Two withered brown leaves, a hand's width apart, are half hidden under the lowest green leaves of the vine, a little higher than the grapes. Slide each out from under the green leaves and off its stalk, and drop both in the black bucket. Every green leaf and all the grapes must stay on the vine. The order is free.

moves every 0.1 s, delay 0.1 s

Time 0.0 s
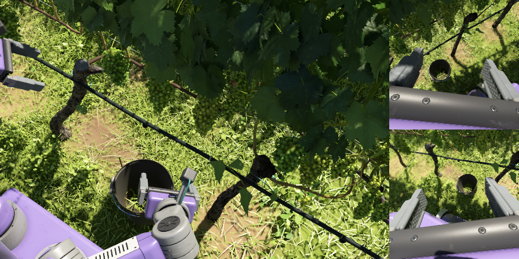C559 R488739361488563577597522497094e427719289 L406737436571567524526506404094e323717363

hold
R500502500 L500502500
R500506500e500506500 L500506500e500506500
R500512500e500513500 L500512500e500513500
R500518500e500519500 L500518500e500519500
R500522500e500521500 L500522500e500521500
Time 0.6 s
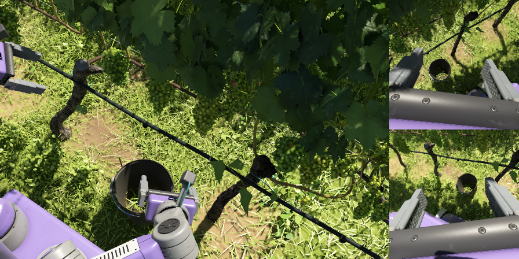C559 R488745361488563577597522496094e427724289 L406743436571567523526506404094e323722362

R500526500e499521499 L500526500e499522499
R500524500e500520500 L500524500e500521499
R500521500e500520500 L500521500e500520500
R500520500e500520500 L500519500e500520500
R500520500e500520500 L500520500e500520500
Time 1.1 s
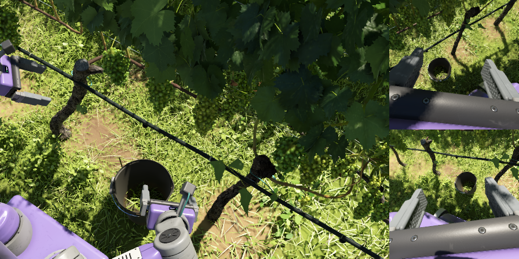C559 R488758361488563577597522496094e427735289 L406755436571567524526506404094e323733362

R500519500e500520500 L500519500e500520500
R500519500e500520500 L500519500e500520500
R500520500e500520500 L500520500e500520500
R500520500e500520500 L500520500e500520500
R500519500e500520500 L500519500e500520500
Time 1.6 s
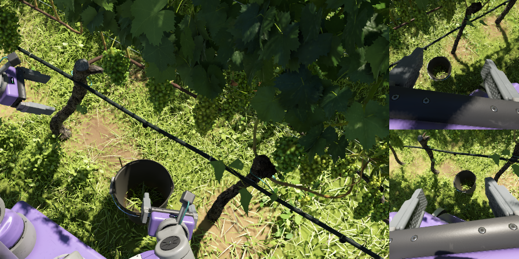C559 R488769361488563577597522496094e427747289 L406766436571567524526506404094e323744362

R500519500e500520500 L500520500e500520500
R500520500e500520500 L500520500e500520500
R500520500e500520500 L500520500e500520500
R500520500e500520500 L500519500e500520500
R500516500e501520501 L500516500e501520501
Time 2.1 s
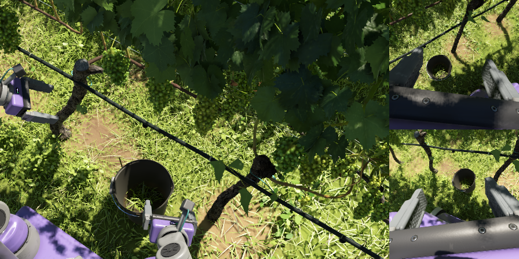C559 R488780361488563577597522496094e427758289 L406777436571567524526506404094e323755362

R500511500e501517501 L500511500e501517501
hold
hold
hold
hold
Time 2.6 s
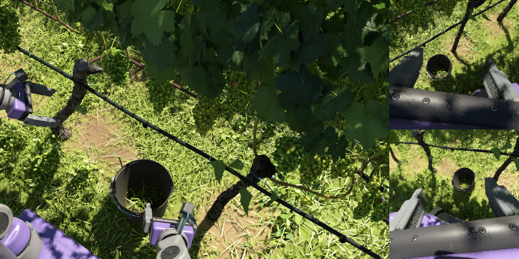C559 R488782361488563577597522497094e427762289 L406780436571567524526506404094e323760363

L500501500
R501500501500500500460
R505500511503500498460
R511500524506499496460
R517500537509499494460
R522500546511499491460
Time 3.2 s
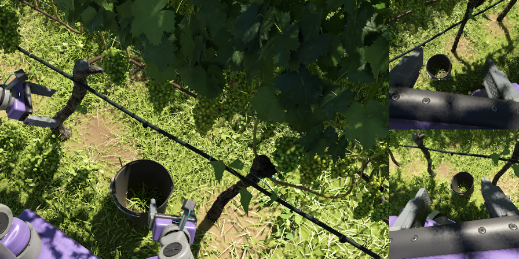C559 R492782368490559580598518499068e431761291 L406780436571567524526506404094e323760362

R523500550512499489472
R524500551512499487500
R524499551512500486500
R524499551511500485500
R524499550510501484500
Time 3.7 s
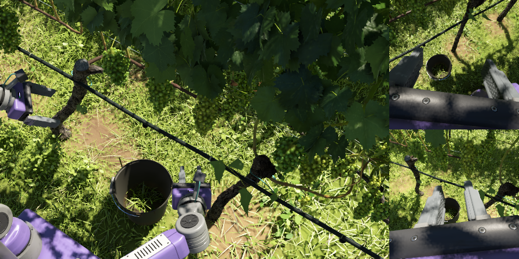C559 R505782395500542591600495502033e445759301 L406780436571567524526506404094e323760362

R524499550510502484500
R523499549510502484500
R523498549509502483500
R523497550509503483500
R522497550509504484500
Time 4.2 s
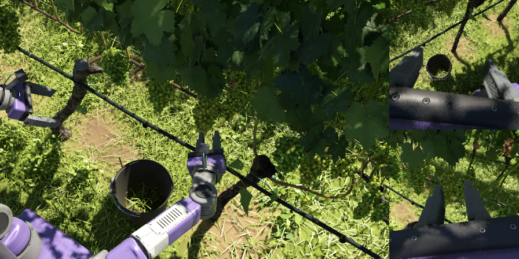C559 R518781422512524596594465497033e457760318 L406780436571567524526506404094e323760362

R521496550509505485500
R520494549509506485500
R517495540507505488500
R512496528505504492500
R507496515504503496500
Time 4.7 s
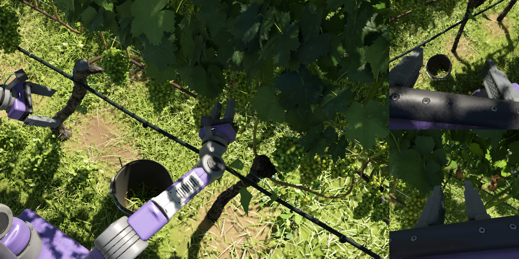C559 R529780447524507597581444483033e465764336 L406780436571567524526506404094e323760362

hold
hold
hold
hold
R503502509
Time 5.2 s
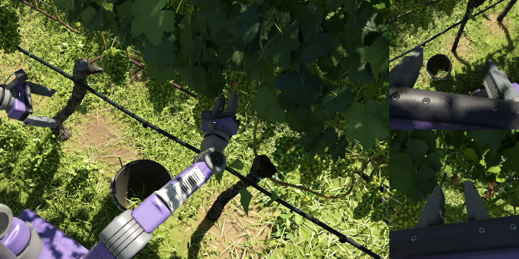C559 R530779449526503596580443480033e465765338 L406780436571567524526506404094e323760362

R506504517
R507504522500499500500
R506502522
R505501520
R504500518
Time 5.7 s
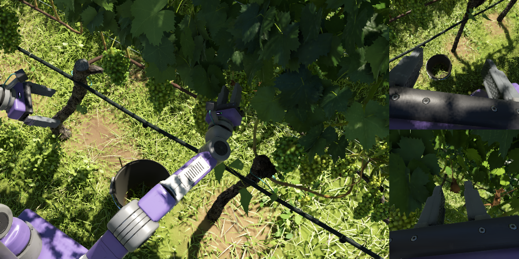C559 R534780460525503597580443481033e469770348 L406780436571567524526506404094e323760362

R503500515
R503500512
R502500510
R502500507
R501500504
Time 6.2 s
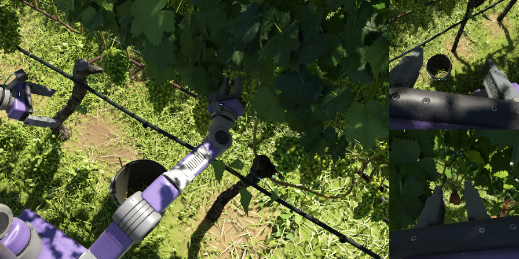C559 R535780466525503597580443481033e471773353 L406780436571567524526506404094e323760362

hold
hold
R500500500500500500467
hold
hold
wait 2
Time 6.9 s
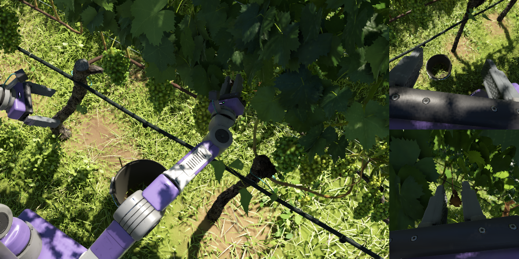C559 R535780467525503597580443481017e471773354 L406780436571567524526506404094e323760362

hold
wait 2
R501499489
R501499477
R501499468
R501499465
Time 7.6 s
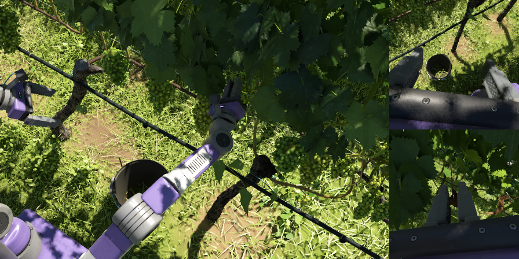C559 R535780460525503597580443481016e470770347 L406780436571567523526506404094e323760362

R502499460
R502499455
R502499450499500501500
R501501448497500502500
R497511449493498505500
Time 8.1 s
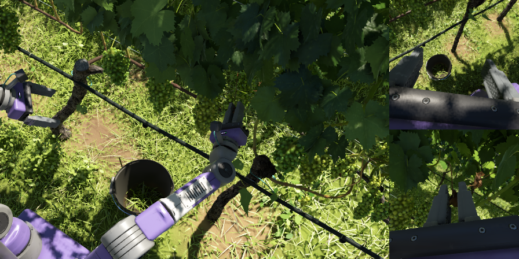C559 R536780436526504597580443481016e464763329 L406780436571567523526506404094e323760363

R493523452489496508500
R488535462488494509500
R483546473487492510500
R480552484487491509500
R479554492488490508500
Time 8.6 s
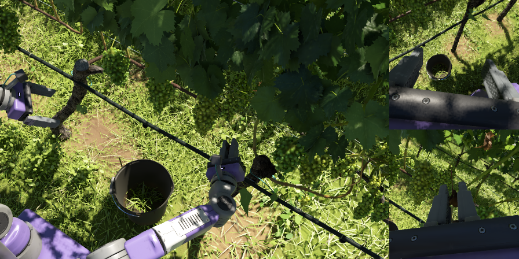C559 R529797415514526596589455500016e460761320 L406780436571567523526506404094e323760363

R478554498490491508500
R478553502491492507500
R478553505491492506500
R478552507491492505500
R478551509492493504500
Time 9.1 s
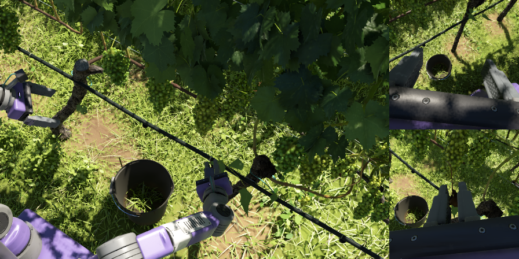C559 R517826415494544590593469522016e467764327 L406780436571567524526506404094e323760362

R478551511493493504500e513511525
R479550512494494504500e514513528
R479550513494495503500
R479549514494495502500
R479549515495495503500
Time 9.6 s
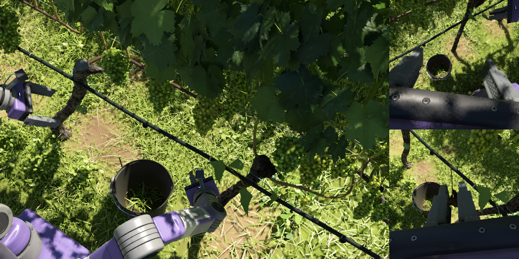C559 R505854422480553582591479536016e475772342 L406780436571567524526506404094e323760362

R479549516495496503500
R480548516496497502500
R480547517496498502500
R479547517497498503500
R479547517497498502500
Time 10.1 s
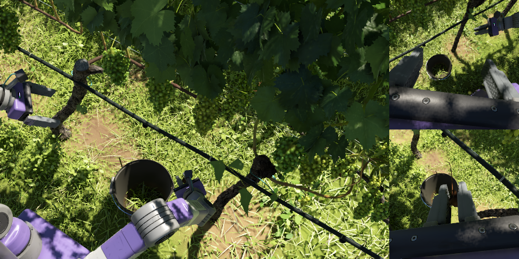C559 R494881431472559576589487543016e483786357 L406780436571567524526506404094e323760362

R480547518497499502500
R480547518498500502500
R480547518498500502500e504538527
R480546519499500502500e501539526
R480546520499501502500e500542524
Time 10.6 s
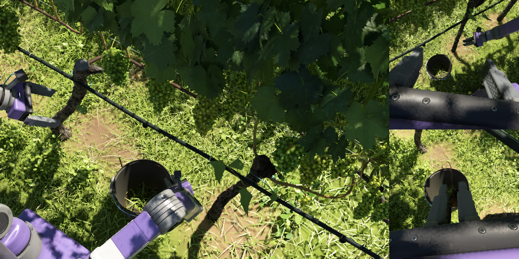C559 R482907442467560573589493546016e486807371 L406780436571567524526506404094e323760362

R480546519499503503500e499542520
R480545519499503503500e497545519
R480546519500503502500e493545518
R480546519500504502500
R480546519500505502500
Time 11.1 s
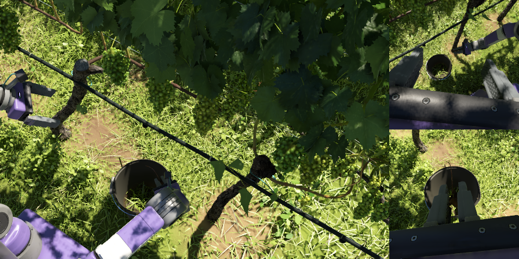C559 R471933453467559574591498542016e484832382 L406780436571567524526506404094e323759362

R481546518500505502500
R481546518500506502500
R480546518500506502500
R480546516499506502500
R482545515499506502500
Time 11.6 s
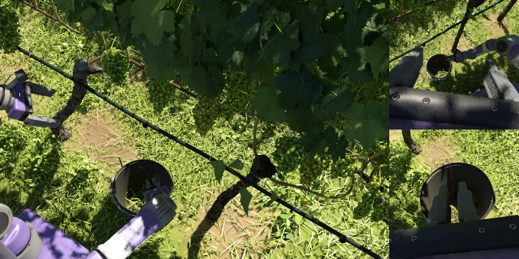C559 R460959463472558576594503533016e473860386 L406780436571567524526506404094e323759362

R486536512499505501500
R490525509499504501500
R495513505
hold
hold
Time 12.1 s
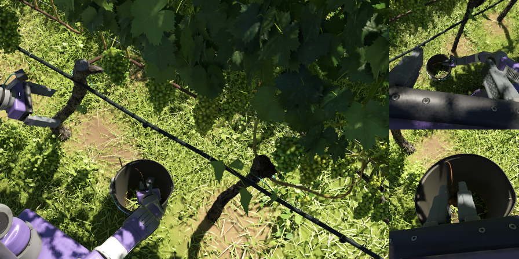C559 R454974467476559577596505526016e463874385 L406780436571567524526506404094e323759362

hold
R501500500500500500524
hold
R500500500
hold
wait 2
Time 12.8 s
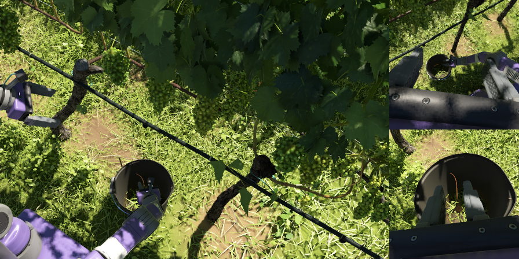C559 R454974467476559577596505526040e463874385 L406780436571567524526506404094e323759362

hold
hold
R506488499500502500500
R512475497501503500500e521470505
R518463496502505501500
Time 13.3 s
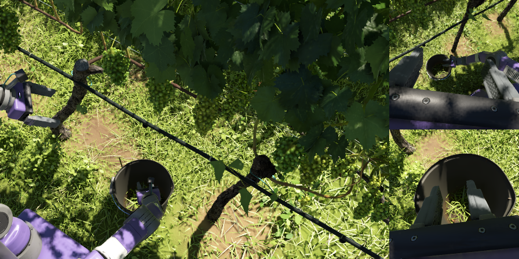C559 R456970467478559578597505524040e468868386 L406780436571567524526506404094e323760362

R520456495502508501500
R523451494503509502500
R523451493503510502500
R523451493504511502500
R522451493506512503500
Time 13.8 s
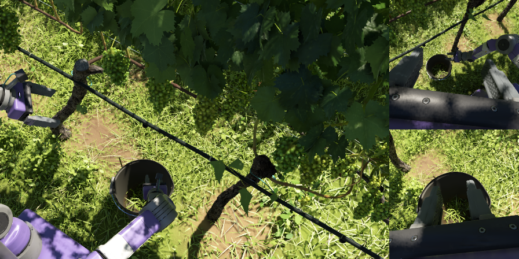C559 R468945463490554584599507508040e481842384 L406780436571567523526506404094e323760363

R523451492507512503500
R523450491507513502500
R522450491508513502500
R521450491509512501500
R521450490509512500500
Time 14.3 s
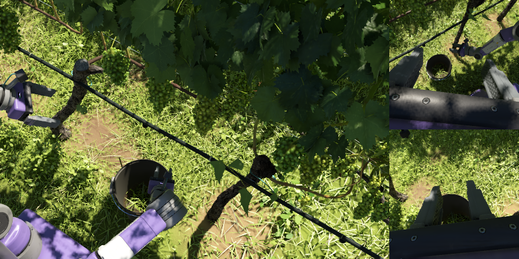C559 R480917458509542590598511485040e487822377 L406780436571567523526506404094e323760363

R521449489510512499500
R521449489510512499500
R521449489511511498500
R520448489511510496500
R520448489510510495500
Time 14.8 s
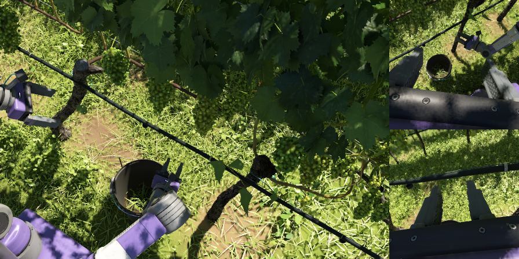C559 R492889452530524592593513466040e488805368 L406780436571567523526506404094e323760363

R519449490510509495500e500477482
R519451490510508494500e517493465
R520451490509508493500e532511448
R521449491509508493500e533522443
R520447493509508492500e529531447
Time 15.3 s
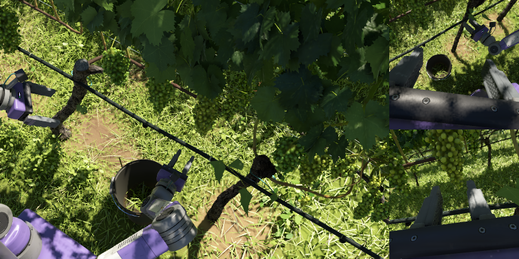C559 R502861446547504588588510453040e498804346 L406780436571567523526506404094e323760363

R521447494508508491500e524540453
R523447495508508491500e520552459
R524447496508508491500e514560471
R525447498508509490500e509561483
R526448500507510491500e503545500
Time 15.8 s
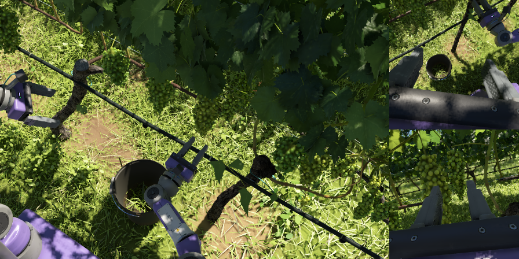C559 R514831443559483579580503441040e507830328 L406780436571567523526506404094e323759362

R528450503507511492500e500525510
R527452506506511493500e499504519
R527453509506512494500e497493526
R528454511506513495500e495494532
R529457514506514495500
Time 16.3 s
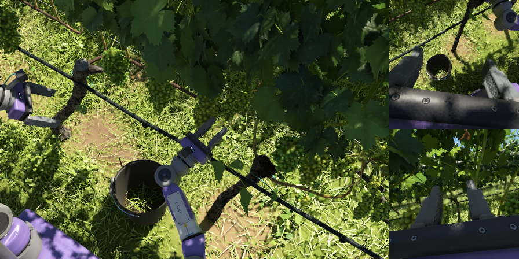C559 R529804445571466562566501425040e506833339 L406780436571567524526506404094e323760362

R529462515506514496500
R523468513505512497500
R516478511504509499500e490498528
R509490506502505500500e494503517
R503498503500502500500e497503507
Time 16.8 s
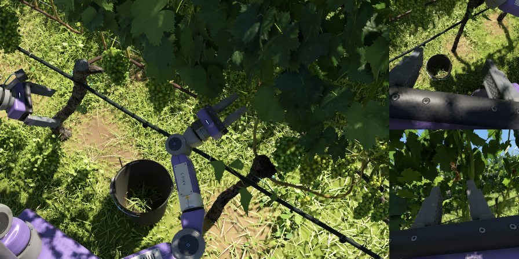C559 R542787452580458542548505413040e501829355 L406780436571567524526506404094e323759362

Re499501503
hold
hold
hold
hold
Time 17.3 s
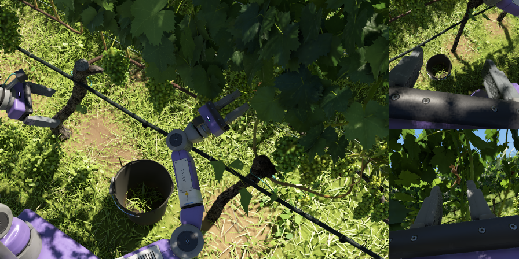C559 R542787452581458541547505412040e501829355 L406780436571567523526506404094e323759362

R509496504e498503506
R518492509e495507512
R522491512e494501514 Le500500500
R521490513
R519489510
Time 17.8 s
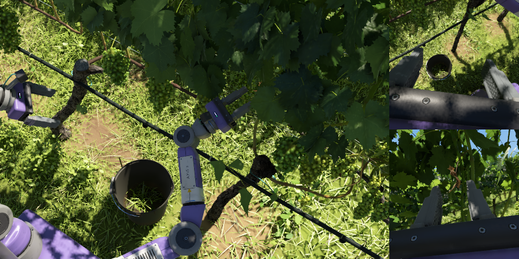C559 R550783456581458541547505412040e498829361 L406780436571567524526506404094e323759362

R517492509
R514492508
R511493506
R509495504
R506497504
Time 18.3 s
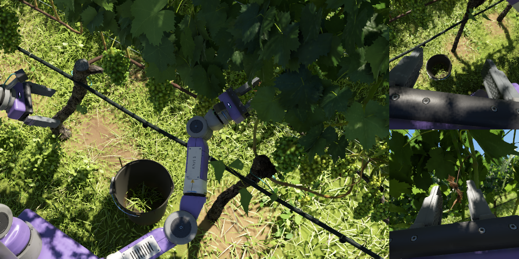C559 R558779460581458541548505412040e495825366 L406780436571567524526506404094e323760362

R503498502
hold
R500500500
R500501500500500500460
hold
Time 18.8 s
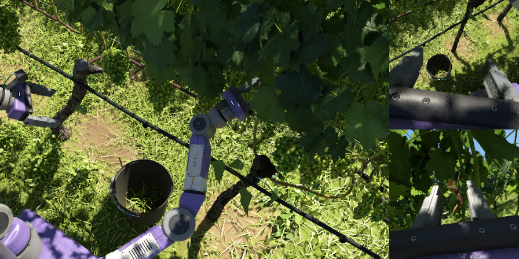C559 R559779461581458542548504412040e495825367 L406780436571567524526506404094e323760362

hold
hold
hold
hold
hold
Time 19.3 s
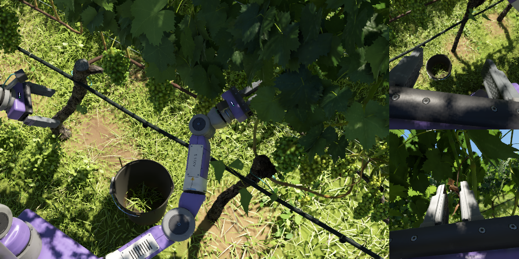C559 R560779460582458538545506411022e494825368 L406780436571567524526506404094e323760362

hold
hold
R494508500
R490518496499495500500
R488526491
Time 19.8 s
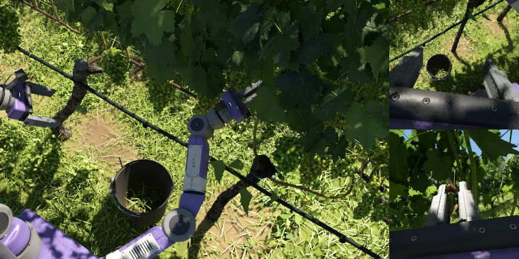C559 R557782459581458540546505412016e496828365 L406780436571567524526506404094e323760362

R486529487
R483534484500501501500
R482538481500503502500e507527484
R480542479500504504500 Le500501500
R478543477501506505500
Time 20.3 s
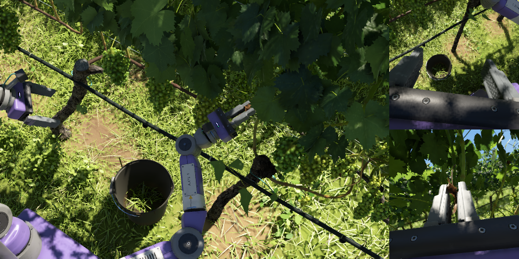C559 R547801450584460538544507410016e501841354 L406780436571567523526506404094e323759362

R476545477500506505500
R475543476500506505500
R475543475501505505500
R474542475501504505500
R473542475500503506500
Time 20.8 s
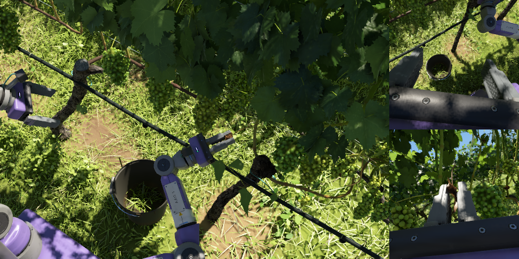C559 R533825437590468530535511407016e501855348 L406780436571567523526506404094e323760363

R472542475500503506500e489540489
R471540475500502505500e487541488
R470540475499500505500e489532486
R469539476499499506500
R468539476499498506500
